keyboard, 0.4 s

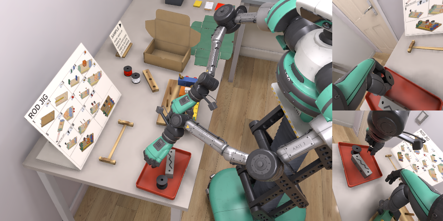R 67 1045 864, -2 100 0, -96 -2 -29, 57, tips 15 11 124, 24 83 126, 6 83 125, -10 40 66, -21 39 60. L -42 1083 703, -7 100 3, 79 3 61, 0, tips 13 -35 123, 16 -54 124, 7 -45 63, -10 -43 56, -22 -41 51. Base. Camera 1157, 1 75 67, 100 -1 0

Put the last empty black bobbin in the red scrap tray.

R> d8 r6 w17 L> d2 f19 s2 k1
